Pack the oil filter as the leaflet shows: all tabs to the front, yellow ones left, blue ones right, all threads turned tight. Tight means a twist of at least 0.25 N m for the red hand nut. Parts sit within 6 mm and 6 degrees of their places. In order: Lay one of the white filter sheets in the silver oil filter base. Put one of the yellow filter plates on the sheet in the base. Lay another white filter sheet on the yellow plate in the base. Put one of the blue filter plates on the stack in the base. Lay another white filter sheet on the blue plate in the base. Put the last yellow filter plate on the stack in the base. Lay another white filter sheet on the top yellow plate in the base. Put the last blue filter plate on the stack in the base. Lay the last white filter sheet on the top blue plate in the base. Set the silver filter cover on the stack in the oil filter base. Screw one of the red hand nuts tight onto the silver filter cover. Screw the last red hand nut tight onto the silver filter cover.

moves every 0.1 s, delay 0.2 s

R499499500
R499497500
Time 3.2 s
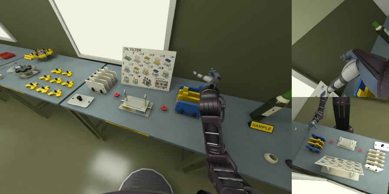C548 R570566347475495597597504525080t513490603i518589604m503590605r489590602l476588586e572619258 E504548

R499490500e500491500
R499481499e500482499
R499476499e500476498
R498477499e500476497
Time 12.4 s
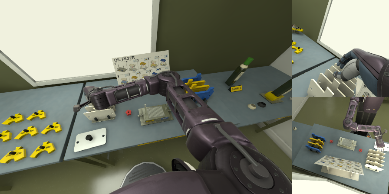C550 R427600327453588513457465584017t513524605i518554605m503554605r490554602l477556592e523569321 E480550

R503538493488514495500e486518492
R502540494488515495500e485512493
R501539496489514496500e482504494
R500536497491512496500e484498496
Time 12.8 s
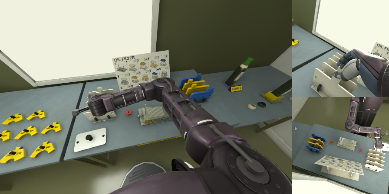C550 R429614324461592507471481594017t513524605i518554605m503554605r490554602l477556592e518575318 E480550

R500527499493509497500e488500496
R500518500496505498500e493502497
R500508499498502499500
R500503499
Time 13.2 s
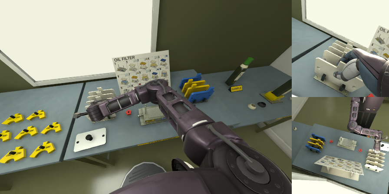C550 R429625324465594502483491598017t513524605i518554605m503554605r490554602l477556592e514575316 E480550

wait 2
Rt500506500i500495500m500495500r500494500l500494500
hold
Rt500506500i500495500m500494500r500494500l500494500
Rt500506500i500495500m500494500r500494500l500494500
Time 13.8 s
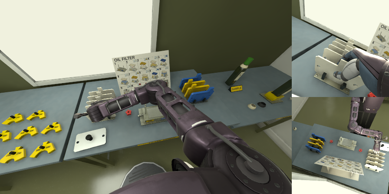C550 R429626324465594502484492598013t513526605i518552605m503552606r489552603l477553592e513575316 E480550

Rt500505500i500495500m500494500r500494500l500494500
Rt500506500i500495500m500494500r500494500l500495500
R500497499t500503499i500496500m500498499r500498499l500495499
R500493498t502519492i499492496m500495497r501496498l501498499e499492502
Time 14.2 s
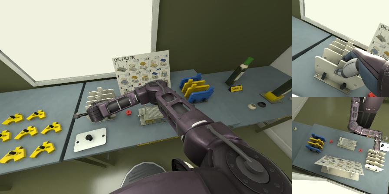C550 R429626324465594502483492598002t513532605i518546606m503546606r489546603l477546592e513575316 E480550

R500485498t504533481i499485492m501492494r501493497l501497499e500486504
R501475499t507542471i498480488m501489493r501493497e500482505
R504472501500498502500t507540472e509484507
R508475504500495504500t507539473i501479488m500488493r502492496l502496499e520487509
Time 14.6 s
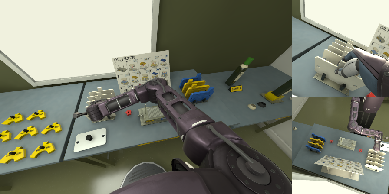C550 R429622324465594502483492598000t513534605i515544605m504545605r489545603l476545592e513571317 E480550

R514482508500490507500e533493510
R520490511500486510500t504537475i498476487r501496498e545497510
R525495513500484512500t502536475i498475486m497488494r500499500
R529497513501483513500
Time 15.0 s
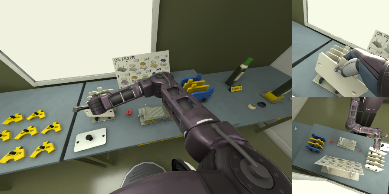C550 R433614326459591499475490596000t517536604i518547606m508544605r490540601l478541591e525568321 E480550

R532496513504483513500
R536495512506484513500t502536475m502491495r500498499
R540494510509486513500
R543493509511488513500
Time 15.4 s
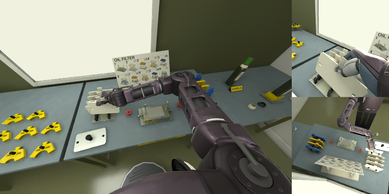C550 R443612331446583491456482588000t516536604i517547606m501542604r490540601l478541591e547570321 E480550

R546492507514491512500e558511478
R547492504516494511500t500536475i498474485m501490494e556515472
R546492501518497510500e552521466
R546492500519500510500e548525461
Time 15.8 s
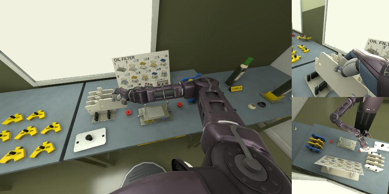C550 R460609335434575494449460576000t516536604i517547606m504543605r490540601l478541591e569574313 E480550

R544492498520502509500
R541493496520505508500
R537494495519506507500
R535495494519508506500
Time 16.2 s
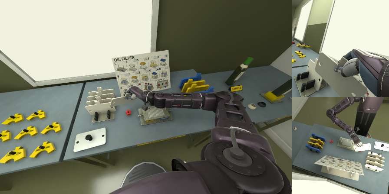C550 R478605336425565512455437563000t516536604i518547606m505544605r490540601l478541591e586583297 E480550

R533496494519509506500
R532497494519510506500t499536475r500499500e512531447
R531498494519511505500e510522453
R529499493519511505500e510507466
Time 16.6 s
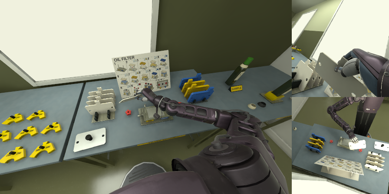C550 R491603334423554535465419548000t516536604i518547606m505544605r490540601l478541591e594594278 E480550

R526499491519511505500e511498477
R524500490519510505500t498536476r501497499e510495484
R523502489519510504500e507498486
R522503489519510504500e503503484
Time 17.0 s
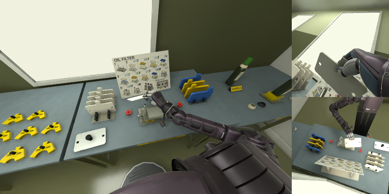C550 R503603332427538557476408530000t516536604i518547606m505544605r490541602l478541591e598595268 E480550

R520505488519511503500e499508481
R518507488519511502500e496512482
R515510487519511501500
R513511488518510501500
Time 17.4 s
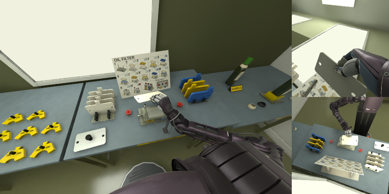C550 R512604328435518574483402509000t516536604i518547606m505544605r490540602l478541591e598597261 E480550

R509511489515508501500
R505510491511506500500
R502507494507503499500
hold
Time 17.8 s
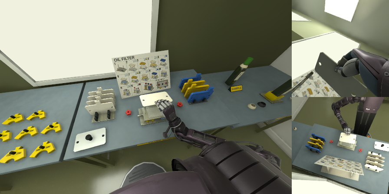C550 R517607324445499583484402488000t516536604i518547606m505544605r490540602l478541591e596602257 E480550

R499501500501500500500
Rt497536476r500498499
hold
hold
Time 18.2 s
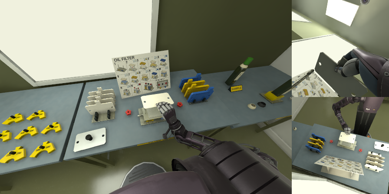C550 R518608323446496584483403484000t516536604i518547606m505544605r490540602l478541591e595603257 E480550

hold
hold
R499500501
hold
hold
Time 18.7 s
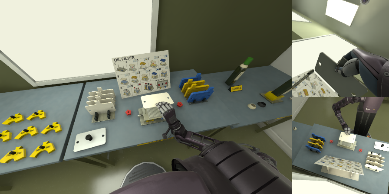C550 R518608323446496584483403484000t515536604i518547606m505544605r490540602l478541591e595603257 E480550

hold
hold
Rt496536475i497474484
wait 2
R499502500
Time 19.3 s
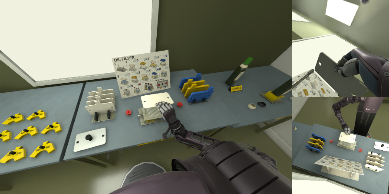C550 R518608323446496584483403484000t515536604i518547606m505544605r490541602l478541591e595603257 E480550

R499505499501501499500
R499509499501502498500
R499512499502502498500
R499512500
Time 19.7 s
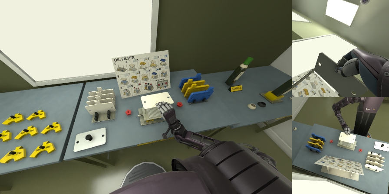C550 R518609323447496584482403484000t515536604i518547605m505544605r490541602l478541591e594603257 E480550

R499511500500501499500
R499510501
R499509501498501499500
R499507501
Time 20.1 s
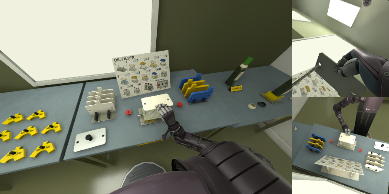C550 R518614323448496585480403483000t515536604i518547605m505544605r490541602l478541591e593605256 E480550

R499505501498500499500t496536476i497474485r501496498
R499503500
hold
hold
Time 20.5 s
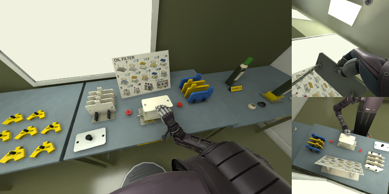C550 R518617323448498586480403485000t515536604i518547605m505544605r490541602l478541591e592606256 E480550

hold
R499504500497500500500
R499510501493500499500
R498517501489500499500
R498521501486500498500
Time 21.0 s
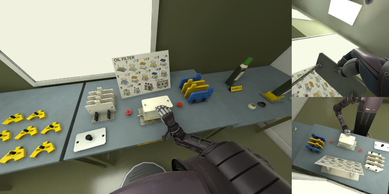C550 R518618323448500586480403488000t514536604i518546605m505544605r490541602l478541591e592606256 E480550

R499523501484501498500
R499521501485501499500e499501492
R499518501488501499500e499502493
R499513501491500499500e499501496
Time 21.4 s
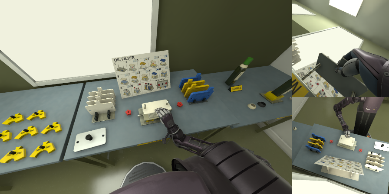C550 R518626324449517584478403506000t514535604i518546605m505544605r490541602l478541591e592606254 E480550

R499508501495500499500
hold
hold
hold
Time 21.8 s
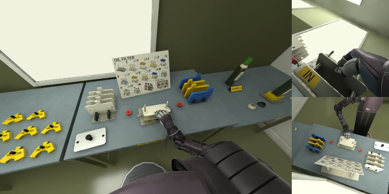C550 R518631324449526582477404516000t514535604i518546605m505544605r490541602l478541591e592607253 E480550

Rt497520491i499486494m499494497r500498499
Rt500501500i500499500m500499500r500499500
R499500499t500498500i500502500m500502500r500502500l500502500
Rt499497500i499504500m501505500r500505500l500505500
Rt498492499i500508499m501510500r501511500l499511500
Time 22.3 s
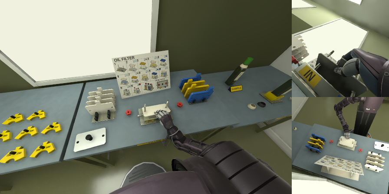C550 R518631324449526582477404516000t516533605i519548606m505545605r490541602l478541591e592607253 E480550

Rt497491499i499509499m499509500r500508500
Rt498493500i499504500m498505500r500508500
Rt498497500i499500500l500506500
Rt499500500r499503500
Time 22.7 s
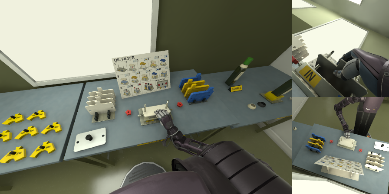C550 R518631323449526582477404516017t513525604i518556605m505554605r490551602l477552591e592607253 E480550

hold
R499500499t500501500
R500501497
R501504493
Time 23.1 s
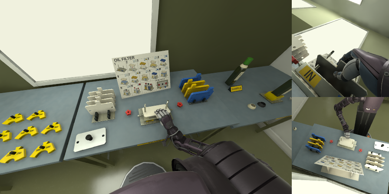C550 R518631323449526582477404516017t513524604i518554605m504554605r489554602l477556591e592607253 E480550

R502507487
R502510481
R503513476
R507511478499501499500
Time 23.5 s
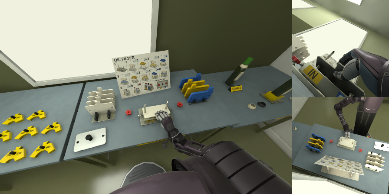C550 R519634319449526582477404516016t513525604i518554605m504554605r489554602l477556591e592606250 E480550

R512505485498504498500
R518494498496508497500
R524483513494511496500
R529474526493514495500
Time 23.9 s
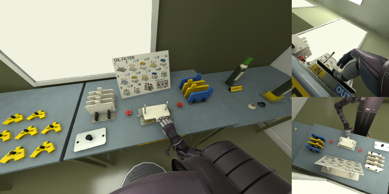C550 R524636313454529584476405520016t513525604i518554605m504554605r489554602l477556591e595604246 E480550

R532469534492516494500e517477496
R532468537492516493500e515479497
R532468539492515493500
R532469541492515493500
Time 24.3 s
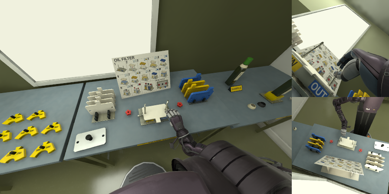C550 R536625325474541587474410535016t513525604i518554605m504554605r489554602l477556591e601595245 E480550

R532471543491515494500e511480516
R532473544491514494500e512474526
R532475546490513493500e513467535
R532478547490512493500e511462539
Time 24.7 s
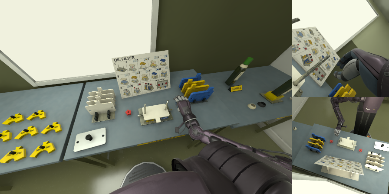C550 R550615341493553585475417550016t513525604i518554605m504554605r489554602l477556591e606587251 E480550

R533480549489511493500e508458541
R534484550488510493500e503456542
R533488550487508494500e499453542
R534492549486507494500
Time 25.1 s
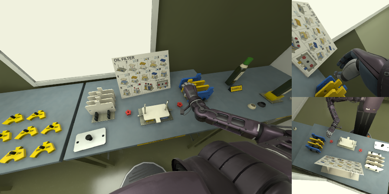C550 R563608359510565576475428565016t513525604i518554605m504554605r489554602l477556591e609571266 E480550

R535496548484506495500
R534500541482504496500
R532504532480502497500
R530507519479502498500
